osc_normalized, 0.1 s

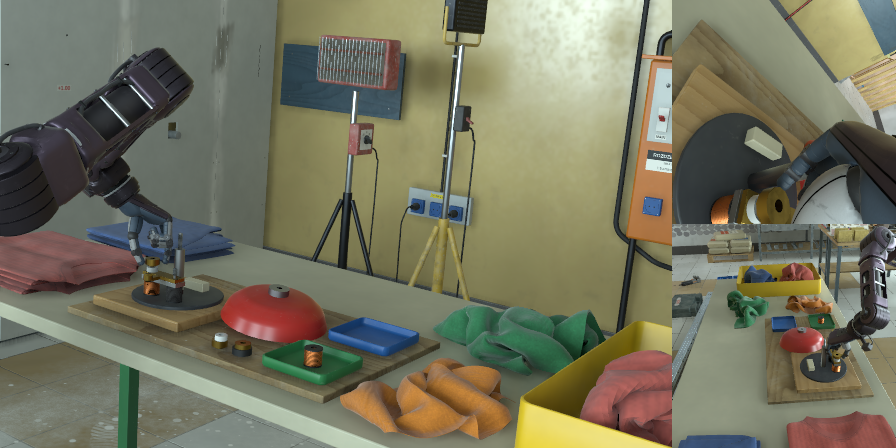R 503 4 103, -11 -23 -97, 89 -45 0, 19, tips 13 18 104, 12 62 106, 5 36 62, -8 34 55, -18 33 49. Base. Camera -644 -1062 505, 84 51 -20, 53 -84 7

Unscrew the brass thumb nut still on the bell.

[0.000, 0.003, -0.001, 0.001, 0.000, -0.118, 0.52, 0.000, 0.000, 0.000, 0.000, 0.000, 0.000, 0.000, 0.000, 0.000, 0.000, 0.000, 0.000, 0.000, 0.000, 0.000, 0.000, 0.000, 0.000]
